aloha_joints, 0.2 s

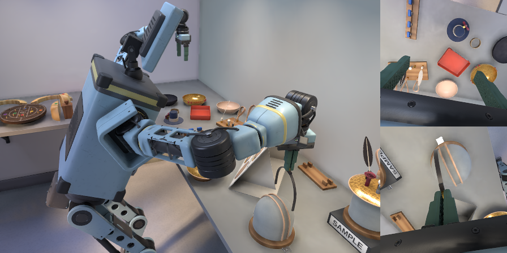R joints 145 67 -106 86 100 -101 -59, 500 -481 265, 1 0 -100, -98 22 -1, 3. L joints 168 59 -112 82 113 -115 24, 455 437 421, 0 0 -100, 0 100 0, 110. Torso joints 410. Base. Camera -57 -1091 774, 31 84 -44, 94 -34 1
[2.925, 1.026, -1.960, 1.440, 1.972, -2.011, 0.416, 1.00, 2.534, 1.169, -1.858, 1.501, 1.745, -1.757, -1.027, 0.03, 0.410, 0.000, 0.000, 0.000]

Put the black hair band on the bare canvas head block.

[2.924, 1.026, -1.961, 1.439, 1.972, -2.011, 0.416, 1.00, 2.522, 1.216, -1.851, 1.564, 1.738, -1.754, -1.126, 0.00, 0.410, 0.000, 0.000, 0.000]
